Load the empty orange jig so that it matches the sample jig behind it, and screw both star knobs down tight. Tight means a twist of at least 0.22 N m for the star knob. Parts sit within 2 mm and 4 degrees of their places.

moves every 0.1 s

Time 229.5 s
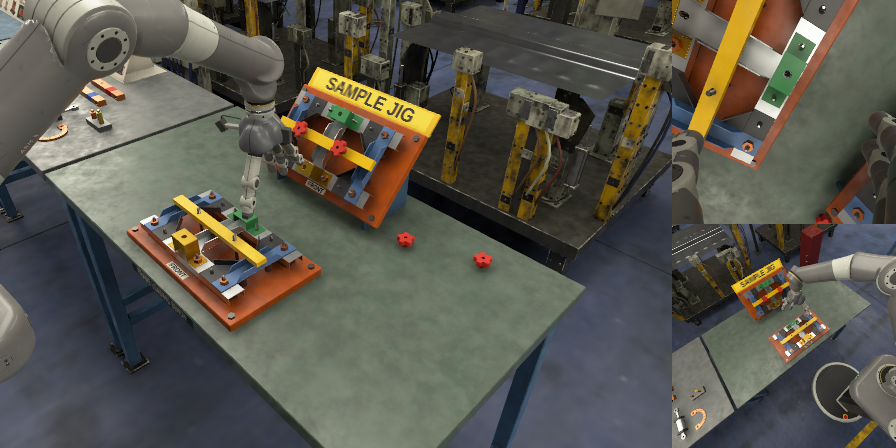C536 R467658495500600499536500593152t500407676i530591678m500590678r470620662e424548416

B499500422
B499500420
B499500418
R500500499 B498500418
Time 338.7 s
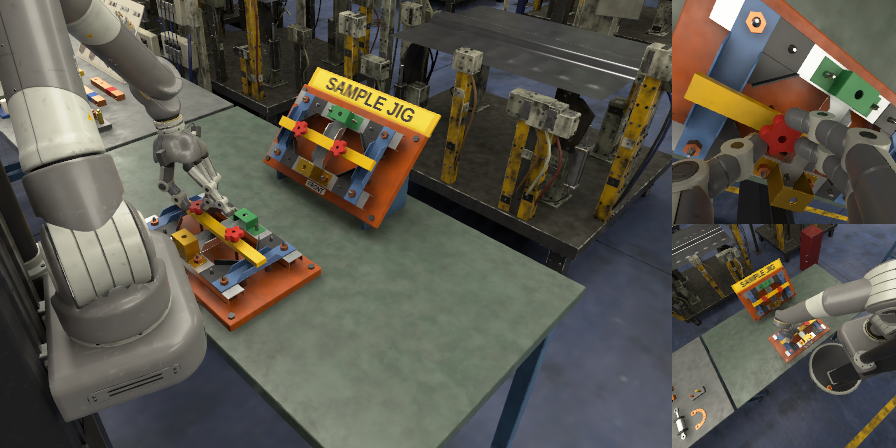C536 R421671501517598488594480473026t500471675i530509678m500520678r470600675e394535439

Rt500519494i500487495m500484495
Rt500507498i500495498m500494498
Rt500499500i500501500m500501500
Rt500498500i500502500m500502500
Rt500497500i500503500m500503500
Rt500496500i500503500m500503500
Rt500488500i500520500m500513500r500511493
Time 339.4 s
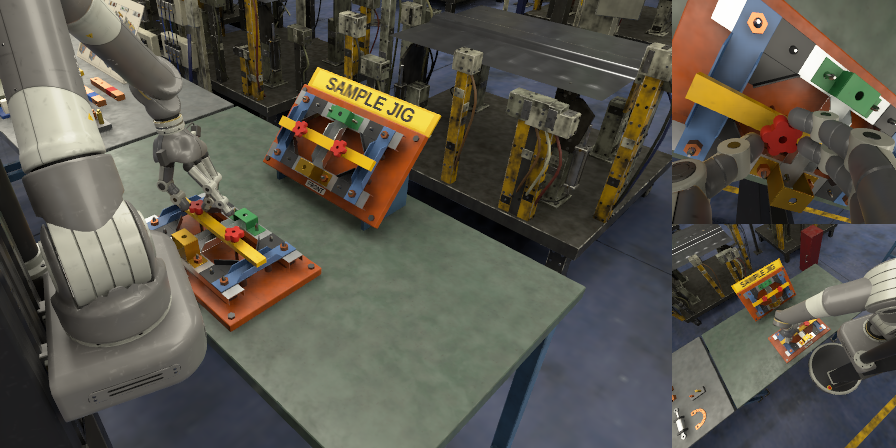C536 R421671501517598488594480473034t500467675i530513678m500524678r470600675e394535439

Rt500488500i500524500r500518488
Rt500494500i500519500m500508500r500519487
Rt500500501i500508500r500514490
R500500500500497500500t500504500r500508493
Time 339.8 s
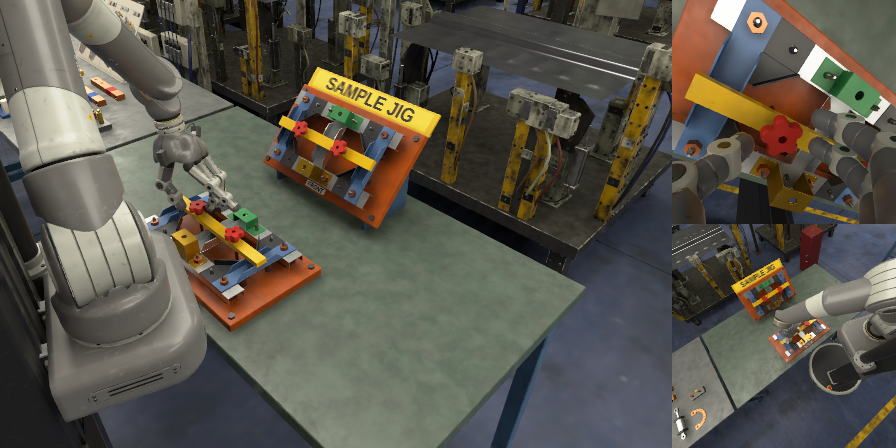C536 R421671501517598488594480473053t500458676i530535678m500535678r470620661e394535439

R502498499500479500500t500504500r500504496
R503496498500458500500r500503497
R503496499500447500500r500503497
R503498500500445500500r500503497
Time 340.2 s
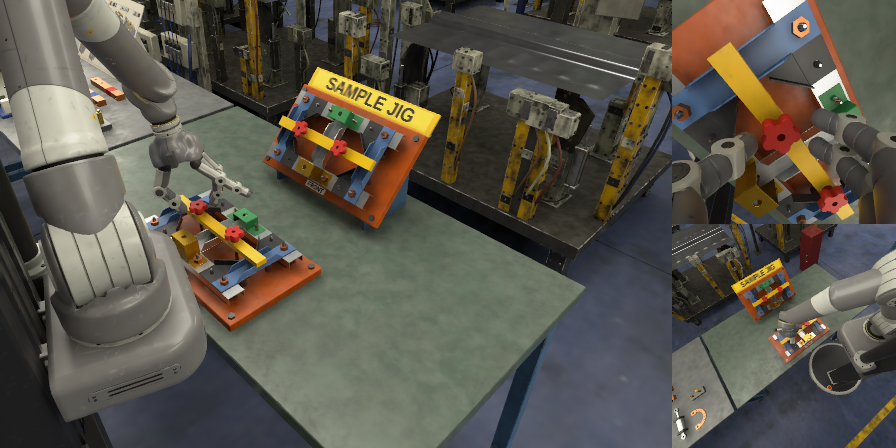C536 R423670500521598498595480526050t500462676i530535678m500535678r470620661e399530435

R503499501500445500500r500503497
R503499501500446500500r500503497
R502499501500449500500r500503497
R502500501500452501500r500503497
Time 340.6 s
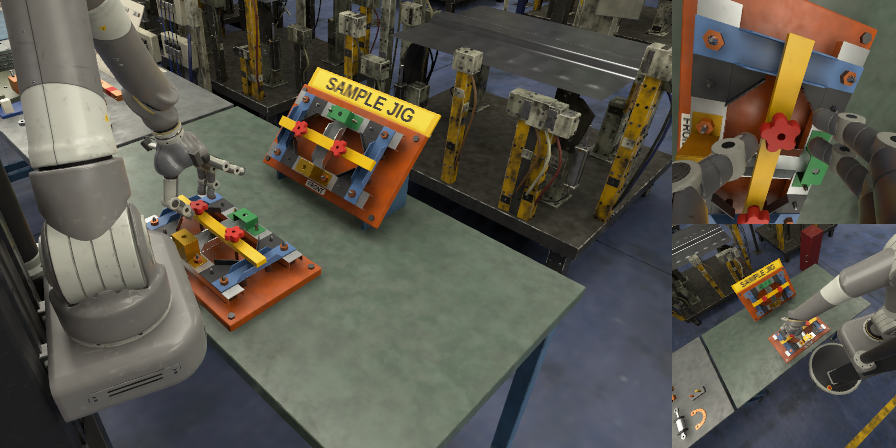C536 R424669501516598514545480587050t500462676i530535678m500535678r470617663e410525430

R502500502500455501500r500503497
R502500502500460500500r500504496
R501500502500463500500
R500500502500463501500r500506495
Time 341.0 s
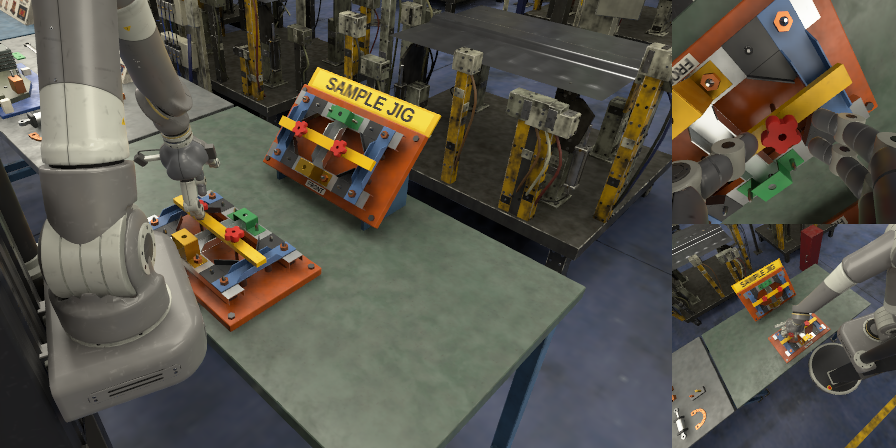C536 R424670502505598520484481597050t500462676i530535678m500535678r470615665e423523429

R501499502500464501500
R501500502500465501500
R500500502500475501500r500505496
R500500501500490501500r500505496
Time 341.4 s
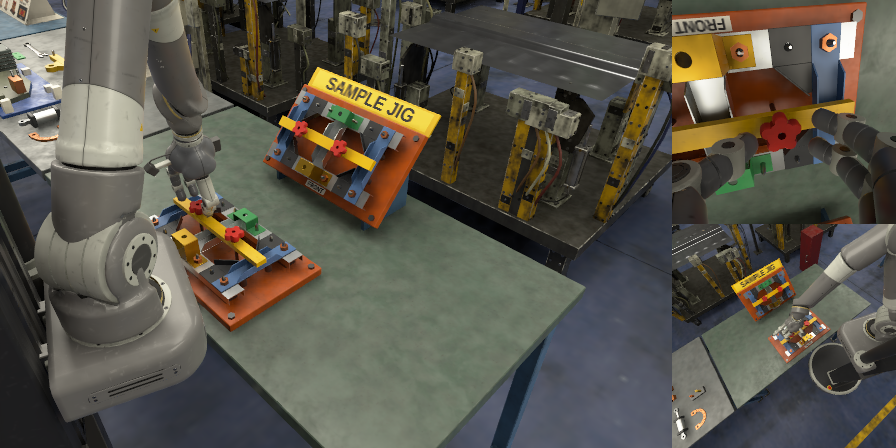C536 R424669503494598520440481578050t500462676i530535678m500535678r470619662e435524429

Rr500505496
Rr500504496
R500500499500500500500
R500502499500498500500
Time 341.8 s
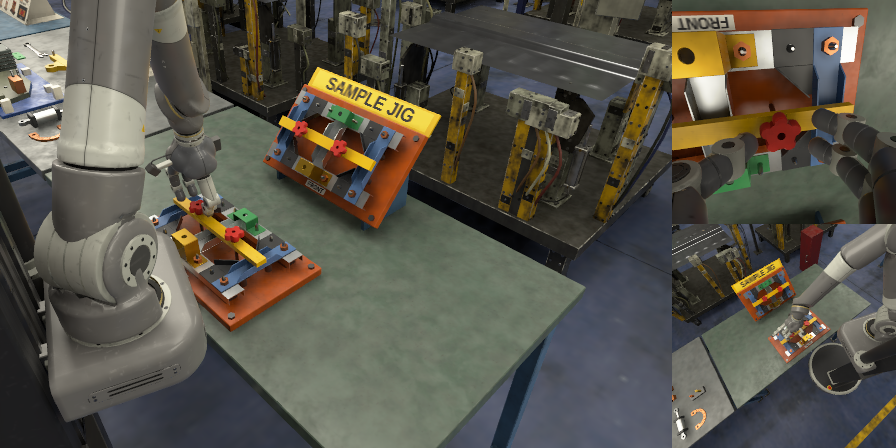C536 R423669503494598520439480577050t500462676i530535678m500535678r470623658e436524429

R499504499499494500500t500502500i500498500m500498500
R499504500499495500500t500505500i500495500m500495500
R500501501500498500500i500495500m500495500
R500500500t500505500i500495500m500495500
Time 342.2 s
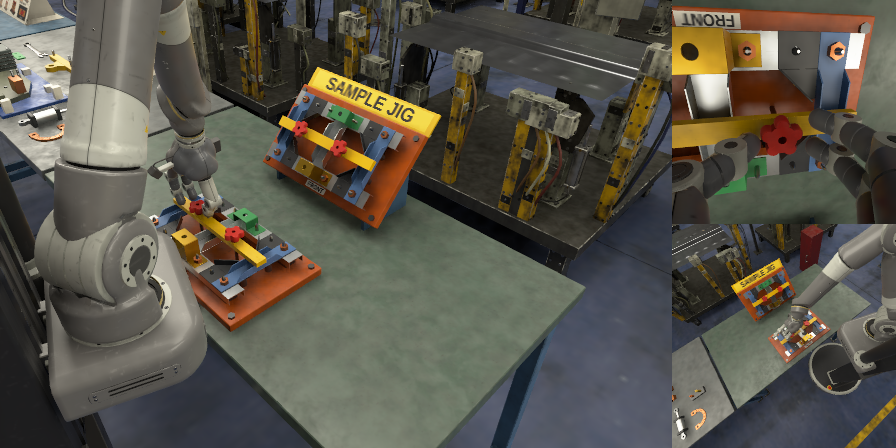C536 R423671503493598519434481573043t500465676i530531678m500531678r470624657e437525430

Rt500505500i500495500m500495500
Rt500505500i500495500m500495500
Rt500505500i500495500m500495500
Rt500499500i500495500m500495500
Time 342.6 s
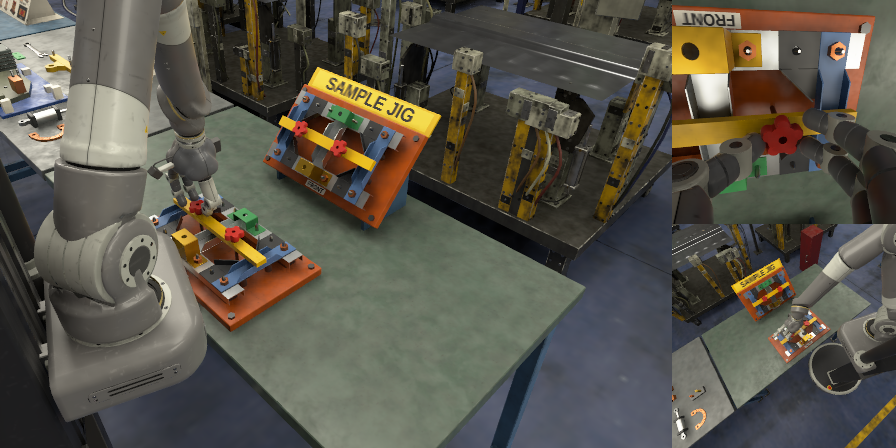C536 R423671503493598519434481573033t500470676i530526678m500525678r470624657e437525430

Ri500495500m500495500
Ri500495500m500495500
Ri500495500m500499500
Ri500495500
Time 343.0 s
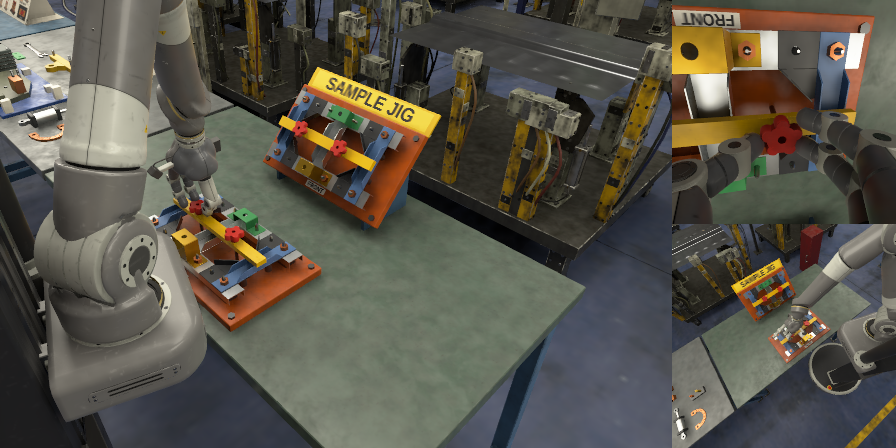C536 R423671503493598519434481573031t500468676i530520678m500522679r470624657e437525430

Ri500495500
R500500498500511500500i500495500
R500500498500526500500i500494500
R500500498500535500500i500494500
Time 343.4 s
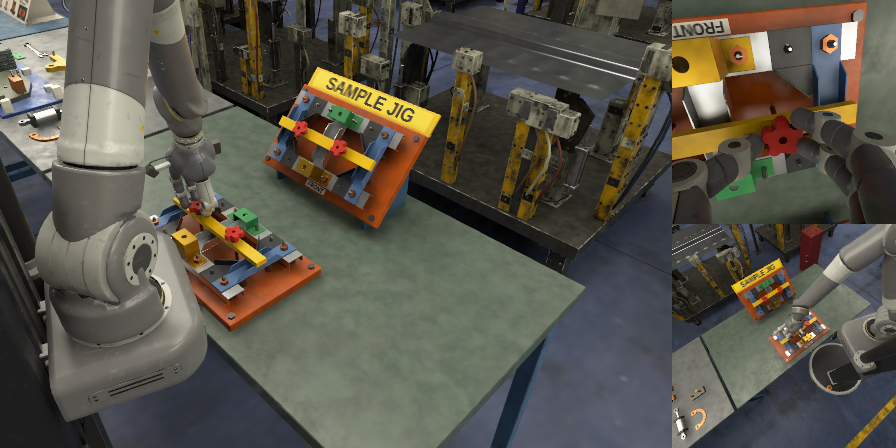C536 R423671503496598520449481584032t500468676i530514678m500523679r470624657e433524430

R500500498500537500500i500494500
R500500497500536500500t500502499i500498499m500497499
R500500497500536499500t500512497i500493496m500490497r500496504e465501501
R499500497499538499500t500520494i500486493m500483494r500493506
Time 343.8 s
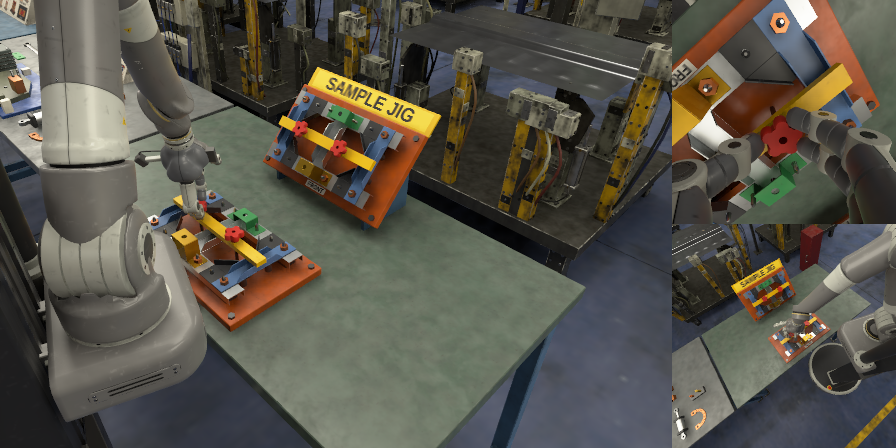C536 R424671502507598519501481598031t500469675i530510678m500523678r470624658e419524430

R499500497499541499500t500524491i500482491m500479492r500493506
R499500497500544499500t500522492r500492506
R498500498500548499500t500522492i500482492m500479492r500492506
R498500498500552500500r500492506
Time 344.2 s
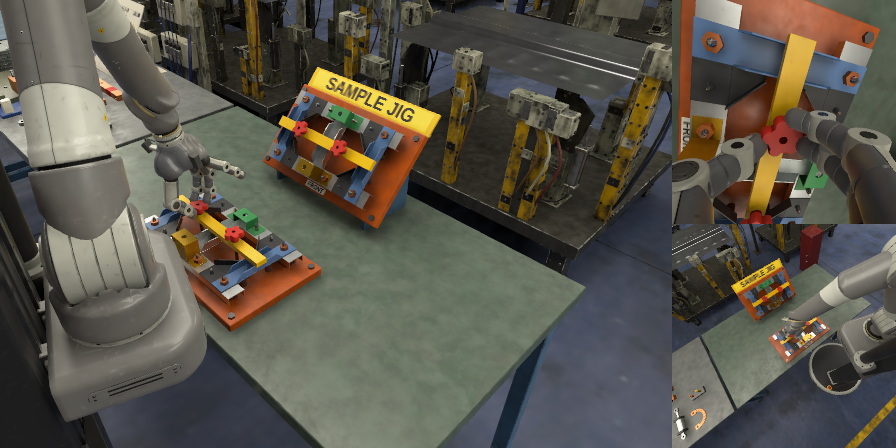C536 R423671501518598510562481576028t500471675i530510678m500522678r470614665e406526432

R498500498500553500500r500492505
R497500499499553500500r500492505e474515512
R497500499499553500500r500493504
R498500499500545500500r500493504
